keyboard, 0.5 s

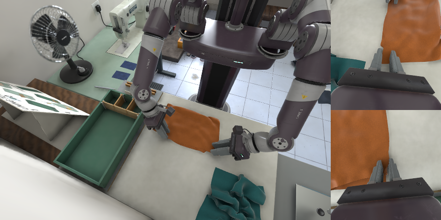R -27 635 294, 35 88 -31, -30 -21 -93, 20. L 174 633 221, -72 68 11, 36 24 90, 24. Base. Camera 657, -3 84 54, 100 4 0

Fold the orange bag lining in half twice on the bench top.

L> a3 f5 s8 i15 l6 z4
